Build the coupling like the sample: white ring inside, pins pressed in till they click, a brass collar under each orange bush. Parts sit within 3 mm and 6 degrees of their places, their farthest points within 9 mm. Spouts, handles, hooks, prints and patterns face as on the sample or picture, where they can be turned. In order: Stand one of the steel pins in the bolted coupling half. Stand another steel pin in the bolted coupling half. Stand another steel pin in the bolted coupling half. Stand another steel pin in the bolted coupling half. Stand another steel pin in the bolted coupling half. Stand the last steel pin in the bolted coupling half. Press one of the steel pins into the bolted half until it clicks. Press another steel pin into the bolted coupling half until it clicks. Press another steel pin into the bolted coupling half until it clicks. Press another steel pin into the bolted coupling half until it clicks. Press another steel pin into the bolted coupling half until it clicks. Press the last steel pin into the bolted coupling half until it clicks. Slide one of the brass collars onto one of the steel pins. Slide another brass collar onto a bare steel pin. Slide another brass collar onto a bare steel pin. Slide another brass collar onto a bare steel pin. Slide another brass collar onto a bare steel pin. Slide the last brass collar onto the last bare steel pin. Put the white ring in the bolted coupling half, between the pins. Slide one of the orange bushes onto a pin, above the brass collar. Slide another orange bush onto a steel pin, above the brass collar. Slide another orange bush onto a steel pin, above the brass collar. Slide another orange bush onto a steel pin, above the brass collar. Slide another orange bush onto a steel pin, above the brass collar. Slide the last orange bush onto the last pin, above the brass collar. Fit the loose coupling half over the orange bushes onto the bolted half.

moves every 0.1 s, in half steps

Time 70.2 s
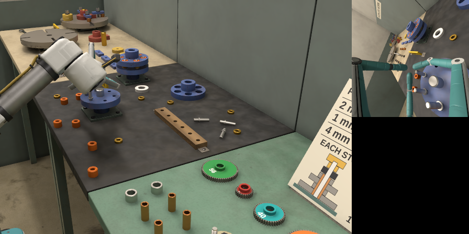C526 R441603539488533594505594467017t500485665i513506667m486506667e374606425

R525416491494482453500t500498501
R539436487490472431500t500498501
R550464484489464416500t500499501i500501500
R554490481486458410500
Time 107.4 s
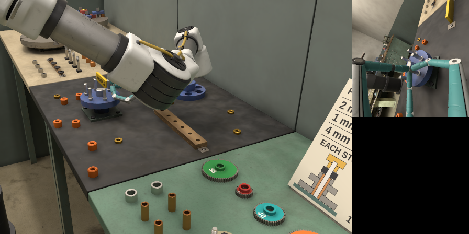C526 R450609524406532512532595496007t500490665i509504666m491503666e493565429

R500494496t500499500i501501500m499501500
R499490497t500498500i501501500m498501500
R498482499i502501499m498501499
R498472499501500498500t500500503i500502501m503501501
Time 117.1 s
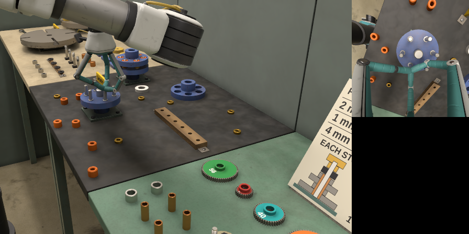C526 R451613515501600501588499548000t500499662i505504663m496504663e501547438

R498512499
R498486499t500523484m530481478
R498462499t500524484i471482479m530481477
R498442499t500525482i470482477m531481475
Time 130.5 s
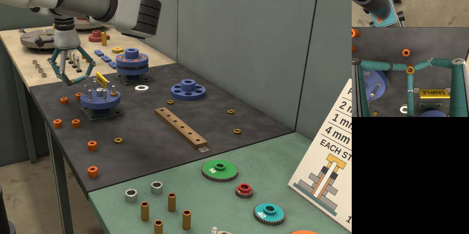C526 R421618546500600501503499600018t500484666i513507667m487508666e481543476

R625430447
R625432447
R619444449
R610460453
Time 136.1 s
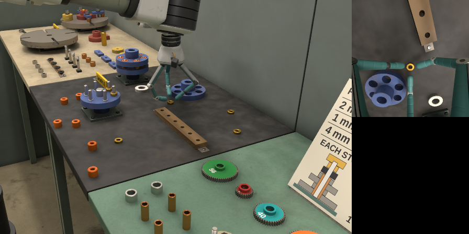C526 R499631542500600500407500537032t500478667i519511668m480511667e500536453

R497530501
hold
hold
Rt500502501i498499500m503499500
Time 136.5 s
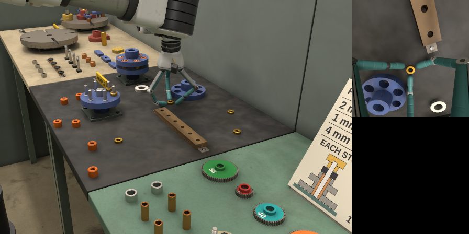C526 R499634542500600500407500537032t500478667i519511667m480511667e499538453

Rt500507501i496498500m507496500
Rt500509501m505498500
Rt500504501i496498500m504498500
Rt500503501i496498500m504498500
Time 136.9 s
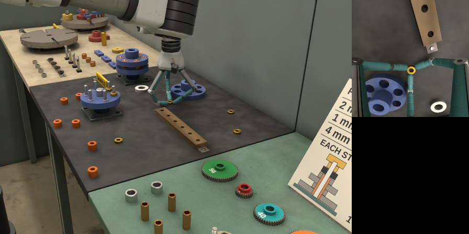C526 R500634542500600500407500537019t500486667i515509667m486508667e499538453

Rt500501500i499499499m502499499
Rt500503499i497498498m504498498
Rt500503498i496497497m504497497
hold
hold
Ri496498499
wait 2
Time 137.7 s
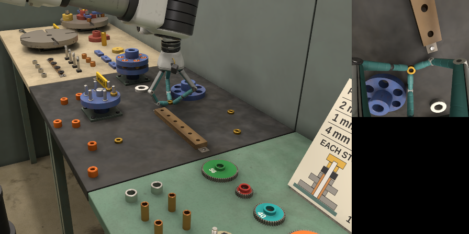C526 R499635542500600500407500537017t500487666i515508667m487508667e499538453

R494476499
R488452498e511472492
R462424495500502500500
R429410488500506500500
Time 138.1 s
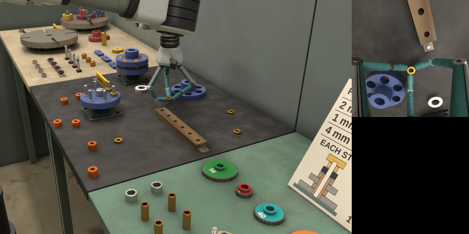C526 R498630542500600500407500537017t500487666i515508667m487507667e500535452

R392414482500508500500
R366422479500512500500m503498499
R351430476500512500500
R345434474500514500500e499480515
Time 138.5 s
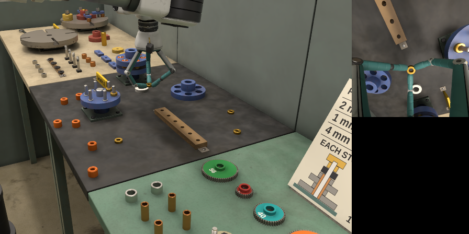C526 R480617539500600501409500542017t500487666i514508667m487507667e502531451

R343438475500514500500
R343440475497514501500
R347446475497514501500
R355460477499512502500
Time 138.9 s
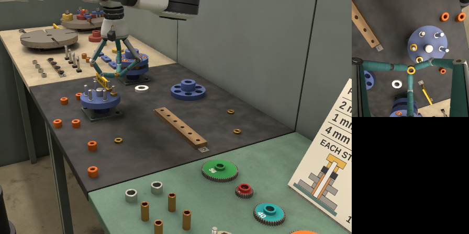C526 R455608535501600501413500549017t500487666i514508667m486507667e500528456

R393494483
R433524489
R469532494
hold
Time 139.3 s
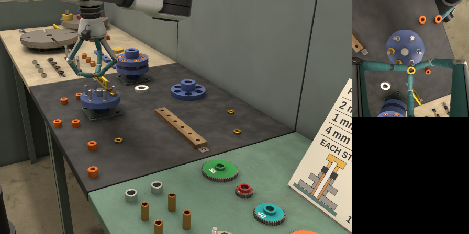C526 R442609533500600501414500552017t500487666i514508667m486507667e497531460

hold
hold
hold
hold
R498504499
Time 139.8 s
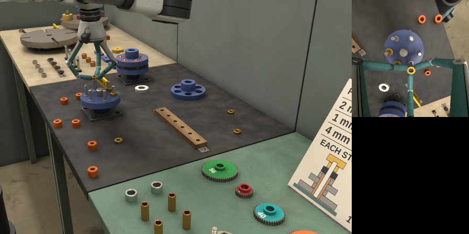C526 R442610533500600501414500551017t500487666i514508667m486507667e497531460

R498510499
R496514498i497497498m504498498
R498514499
R496516500
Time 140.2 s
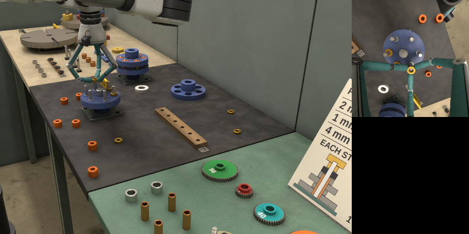C526 R442612533500600501414500551017t500487666i515508667m487508667e497533460

R496518500
R496524500
R498528499
R498532499
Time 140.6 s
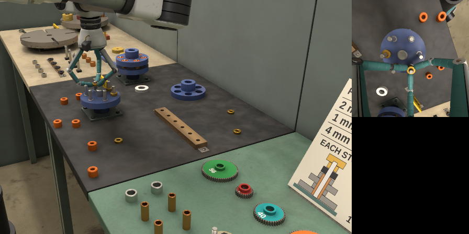C526 R441615533500600500414500551017t500487666i515508667m487508667e497535460

R498530499
R497522501
R497512501
hold
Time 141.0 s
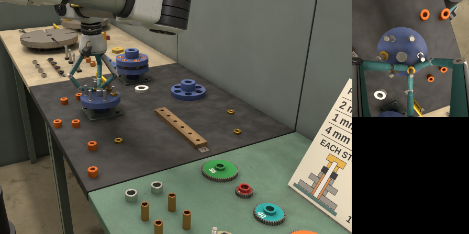C526 R442620533500600501414500551017t500487666i515508667m487508667e496537460

hold
Rt500502500i497499499m502498499
Rt500501500i499499500m501499500
R498498499t500499500i501500500m500501500
Ri501501500m499501500
Rt500498500i502501500m498501500
Rt500497500i502501500m498501500
Rt500497500i503501500m497501500
Rt500497500i501501500m498501500
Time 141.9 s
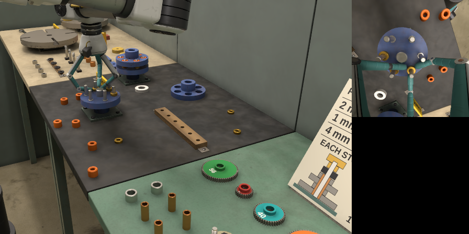C526 R442620533500600501414500551026t500482666i518510667m483509667e496537459

R497494501t500496500i501501500m498501500
R497474501t500496501i501502500m497502500
R503452499t500497501
R533436498500496500500
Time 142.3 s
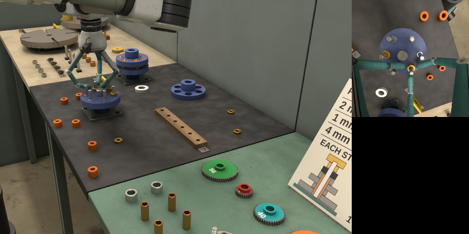C526 R442616533500600501414500551032t500478667i519511667m480511667e496536459

R572434494498490499500e532450463
R612450491498484499500e541450442
R640466490500480500500e542458427
R654480489500478500500e539466425
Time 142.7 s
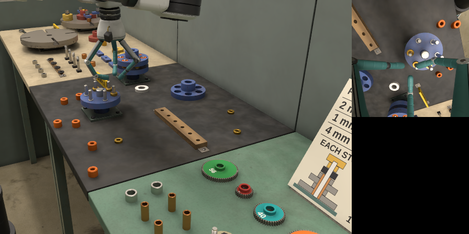C526 R459608532500600500410500544033t500477667i519512667m480512667e502528452

R662486488500478500500
R661488486500476500500
R663488486501476498500
R660488487501476498500
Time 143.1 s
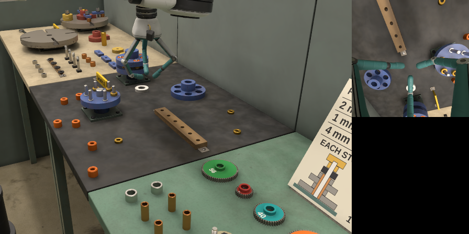C526 R485607530499600501405499532033t500477667i519512667m480512667e507524442

R662486488499476497500
R662486488499476497500
R663486486499476497500e506484481
R663488486501476498500e505480491
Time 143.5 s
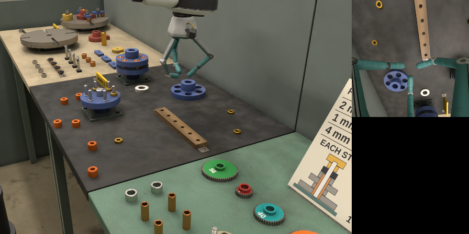C526 R511605528500600500402500520033t500477667i519512667m480512667e508522436

R661488486500478500500e501484503
R658488486500478500500
R650486489501478498500
R627488490501480498500
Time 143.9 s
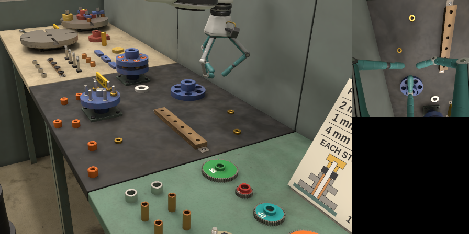C526 R536603526499600500400499508033t500477667i519512667m480512667e508520438

R596490491501484498500
R558492493
R529494498
hold
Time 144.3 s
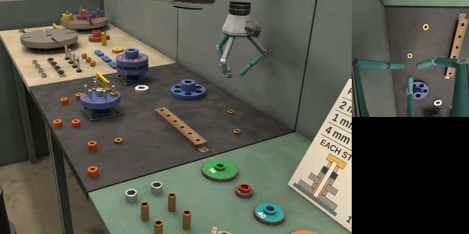C526 R546603525499600500400499502033t500477667i519512667m480512667e507520441

hold
hold
hold
R496520500
R496544500
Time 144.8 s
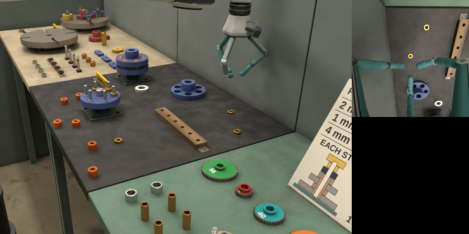C526 R547603525500600501400500502033t500477667i519512667m480512667e507520441

R496572500
R497584501e489538517
R496592500
R496592500
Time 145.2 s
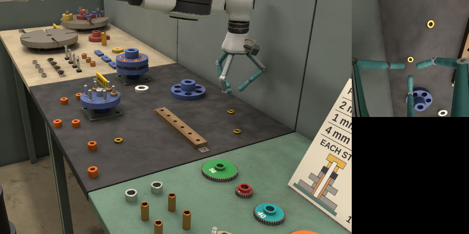C526 R547617525499600500400499502033t500477667i519512667m480512667e506525443

R496592500
R496586500
R496576500
R496562498
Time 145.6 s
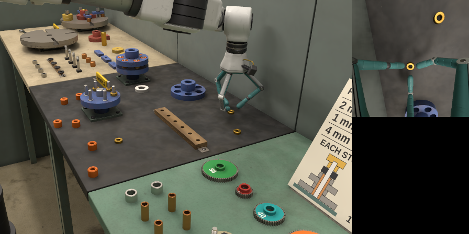C526 R547631525499600500400499502033t500477667i519512667m480512667e503533447

R497538501
R496520500
hold
Rt500502501i498498500m502499500
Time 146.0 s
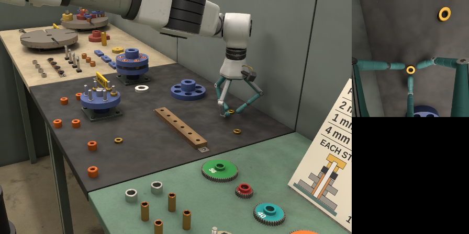C526 R547634525500600501400500502032t500478666i519512667m480512667e502535448

Rt500507501i493496500m507496500
Rt500500501i499499500m501499500
Rt500502499i496498498m504498498
Rt500503499i495497498m505497498
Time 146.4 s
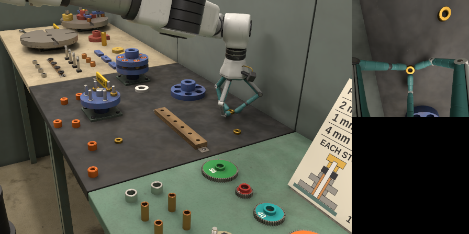C526 R547635525500600501400500502021t500483665i514508666m485509666e502536448

hold
hold
hold
R492478498
R482456499500498500500
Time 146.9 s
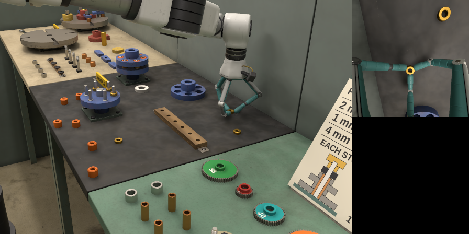C526 R546634525500600500400500502018t500484666i513507666m487508666e502536448

R448438499500494500500e522466460
R408434497500488500500e527462446
R369442497500482500500
R350452495500480500500
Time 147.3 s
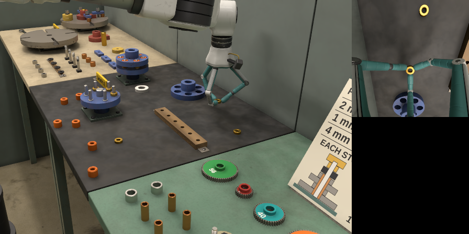C526 R536626525500600501400500497018t500484666i513507666m487508666e506530440

R342458498500478500500
R337460497499478502500
R337460497499478502500
R337460497499478502500e503488495
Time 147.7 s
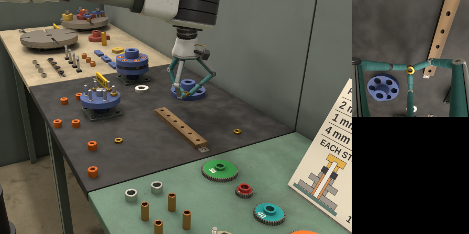C526 R511620525500600501401501485018t500484666i513507666m487508666e508528434

R340460497499480502500e501488507
R340462497499480502500e499488515
R339462498499478502500
R337462497499478502500
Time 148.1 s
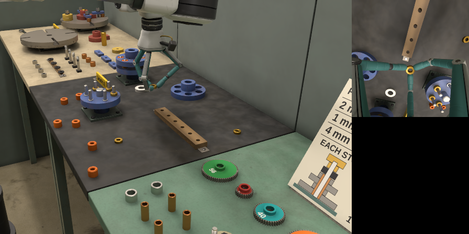C526 R486614524500600501403500474018t500484666i513507666m487508666e508526436

R339462498499478502500
R340462497499478502500
R339462498499478502500
R340464497500478500500
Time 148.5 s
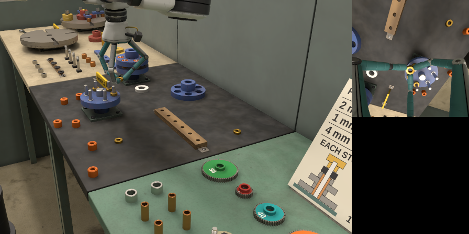C526 R458607524500600501408500461018t500484666i513507666m487508666e505526444

R344472497500480500500e470498575
R358484497500482500500e470500572
R396510498501486503500
R436534499
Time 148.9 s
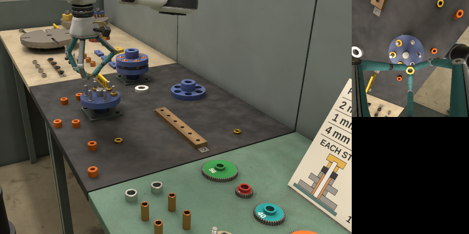C526 R437606524500600501412500453018t500484666i513507666m487508666e500526456

R471536498
hold
hold
hold
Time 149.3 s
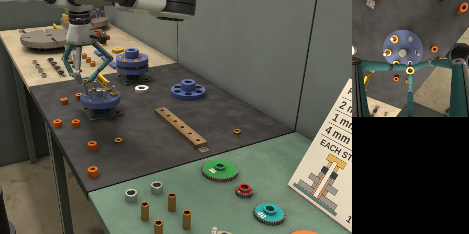C526 R435610524499600501412499452018t500484666i513507666m487508666e499529457

hold
R497504501
R499508502
R499512502
R497514501
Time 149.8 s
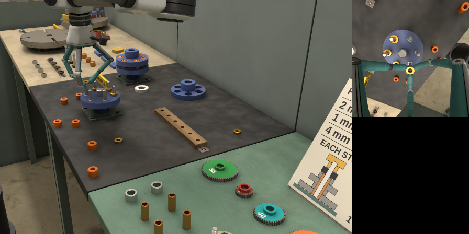C526 R436611524499600501412499452018t500484666i513507666m487508666e499530457

R497516501
R497518501
R497524501
R497528501
